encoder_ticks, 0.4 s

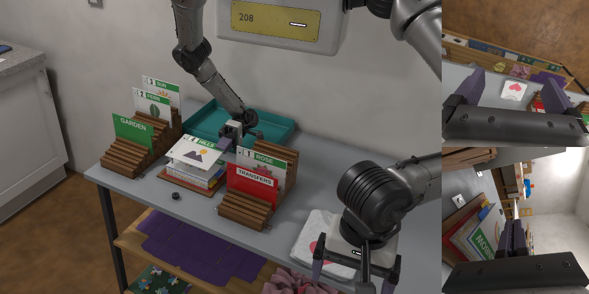R joints -33 20 -74 57 -108 -101 57, -71 -197 109, 99 -11 -13, 13 -2 99, 2. L joints 51 45 -56 95 63 -95 41, 536 289 387, 0 0 -100, 0 -100 0, 94. Torso joints 653. Base. Camera 1016 275 943, -75 -33 -57, -40 92 0
1675,2280,1201,2693,821,894,2699,2,2623,2557,1407,3126,2770,963,2509,94,653,0,0,2048

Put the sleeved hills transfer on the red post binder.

1698,2206,1212,2520,819,839,2792,0,2622,2557,1407,3127,2770,963,2509,94,653,0,0,2048
